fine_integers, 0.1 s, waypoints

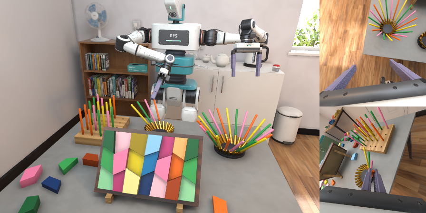R 507 -42 150, 69 -21 -70, -72 -27 -63, 9. L 386 451 291, 24 9 -97, 34 -94 0, 128. Base. Camera 1652 271 598, -90 -21 -39, -24 97 1
50712,-4154,14969,-20474,16777,-10357,871,38644,45125,29119,-30231,-5359,-3990,12800,0,0,0

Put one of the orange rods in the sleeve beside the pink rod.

52123,-3117,12862,-20477,16744,-10337,0,38597,45184,29149,-30233,-5359,-3992,12800,-3,-10,0
